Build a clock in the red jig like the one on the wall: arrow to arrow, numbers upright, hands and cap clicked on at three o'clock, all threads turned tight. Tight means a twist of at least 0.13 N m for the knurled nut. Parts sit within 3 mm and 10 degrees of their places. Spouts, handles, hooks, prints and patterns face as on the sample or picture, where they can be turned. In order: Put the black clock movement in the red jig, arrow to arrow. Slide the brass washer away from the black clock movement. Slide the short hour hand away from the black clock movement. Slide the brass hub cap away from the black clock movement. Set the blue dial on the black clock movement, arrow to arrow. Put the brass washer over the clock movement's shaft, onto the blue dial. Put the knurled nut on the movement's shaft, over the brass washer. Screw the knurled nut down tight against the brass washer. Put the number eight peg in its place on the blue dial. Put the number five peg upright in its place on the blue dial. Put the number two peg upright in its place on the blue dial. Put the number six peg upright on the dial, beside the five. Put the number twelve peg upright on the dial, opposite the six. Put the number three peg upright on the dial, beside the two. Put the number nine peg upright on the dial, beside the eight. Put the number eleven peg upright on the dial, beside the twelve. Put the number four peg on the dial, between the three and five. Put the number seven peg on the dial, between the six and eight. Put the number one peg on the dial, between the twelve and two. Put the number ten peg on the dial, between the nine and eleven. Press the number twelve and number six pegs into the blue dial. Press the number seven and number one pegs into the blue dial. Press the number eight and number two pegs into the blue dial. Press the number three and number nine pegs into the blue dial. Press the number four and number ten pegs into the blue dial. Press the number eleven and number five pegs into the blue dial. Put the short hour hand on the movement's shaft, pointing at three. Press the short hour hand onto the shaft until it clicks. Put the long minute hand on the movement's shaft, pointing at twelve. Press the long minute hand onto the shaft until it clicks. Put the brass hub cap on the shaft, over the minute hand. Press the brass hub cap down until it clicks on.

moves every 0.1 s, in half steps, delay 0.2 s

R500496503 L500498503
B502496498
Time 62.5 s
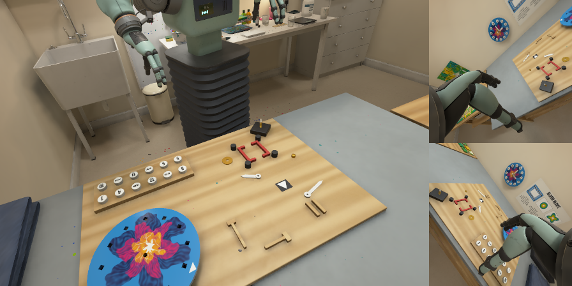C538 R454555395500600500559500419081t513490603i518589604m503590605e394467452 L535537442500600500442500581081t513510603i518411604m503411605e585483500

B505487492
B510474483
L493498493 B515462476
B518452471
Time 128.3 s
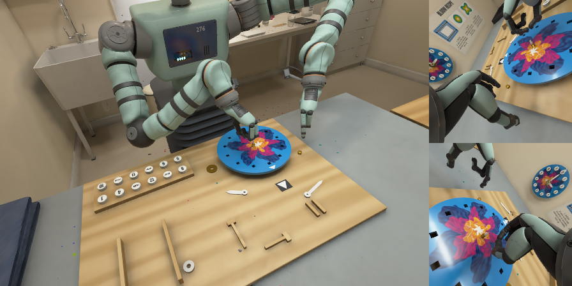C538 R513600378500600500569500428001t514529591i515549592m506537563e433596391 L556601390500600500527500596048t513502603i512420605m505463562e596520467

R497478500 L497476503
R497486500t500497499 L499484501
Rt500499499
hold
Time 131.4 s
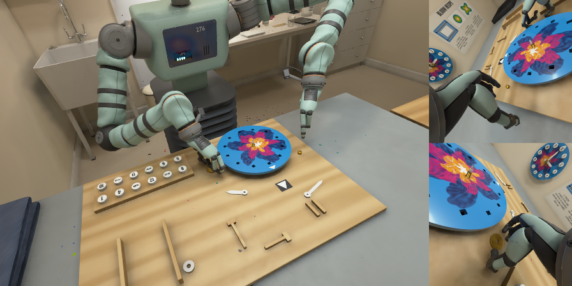C538 R486617366500600500569500428027t513512591i513566592m506537563e403602398 L556602390500600500527500596048t513502603i512420605m505463562e596521467

hold
Rt501505500i501495500
hold
hold
Rt500502500i500495500 L499496501
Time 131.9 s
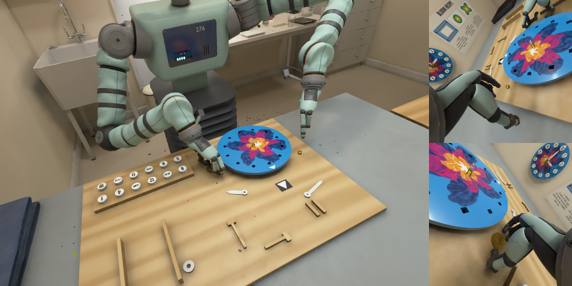C538 R486617366500600500569500428024t513514590i513565591m506537563e403602398 L556602390500600500527500596048t513502603i512420605m505463562e596521467

hold
Ri501495500
Rt499496500i500496501
Ri500496501
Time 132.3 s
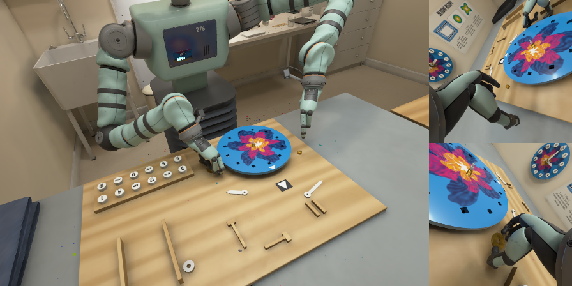C538 R486617366500600500569500428019t514517590i514561591m506537563e403603398 L556602390500600500527500596048t513502603i512420605m505463562e596521467

Ri500496500
Ri501495500
hold
Ri500496500
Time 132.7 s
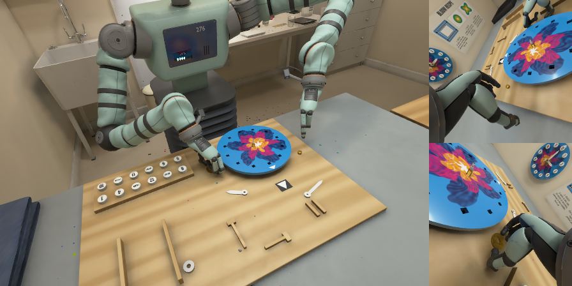C538 R486617366500600500569500428021t513514590i514557591m506537563e403603398 L556602390500600500527500596048t513502603i512420605m505463562e596521467

Ri500496500
Ri500500501
Rt500503500i500499500m500500499
Rt501504500i501498499m500500497
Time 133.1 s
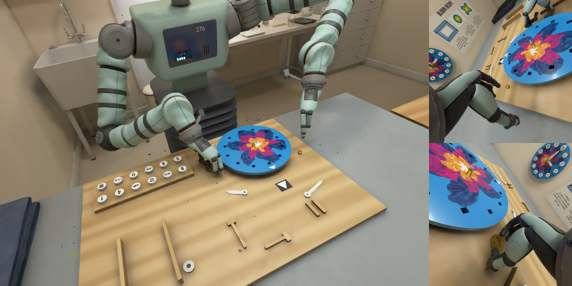C538 R486617366500600500569500428019t513513590i515553591m506537563e403602398 L556602390500600500527500596048t513502603i512420605m505463562e596521467

R499492501
R499480501t501503499i501496498m500500497
R501462501t500503499i501494498m500500497
R501440501t499503499
